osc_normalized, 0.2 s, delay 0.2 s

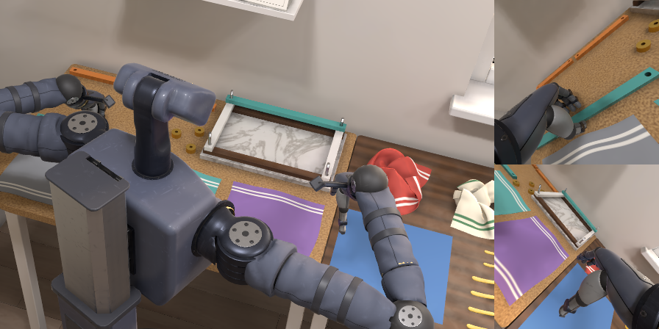R 405 -245 932, 0 0 -100, 74 67 0, 96, tips 15 -12 123, 21 106 124, 4 106 125, -13 107 122, -28 104 102. L 304 477 816, 0 0 -100, -91 -42 0, 28, tips 15 -25 124, 21 -68 125, 4 -68 125, -13 -69 121, -28 -71 110. Base. Camera -675 -733 2144, 59 42 -69, 63 -77 8

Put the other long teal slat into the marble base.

[0.000, 0.000, 0.000, 0.000, 0.000, 0.000, -1.00, 0.000, 0.000, 0.000, 0.000, 0.000, 0.000, 0.000, 0.000, 0.000, 0.000, 0.000, 0.000, 0.000, 0.000, 0.000, -0.005, 0.003, -0.028, 0.000, 0.000, 0.000, 0.40, 0.000, 0.000, 0.000, 0.000, 0.000, 0.000, 0.000, 0.000, 0.000, 0.000, 0.000, 0.000, 0.000, 0.000, 0.000, 0.000, 0.000, 0.000]
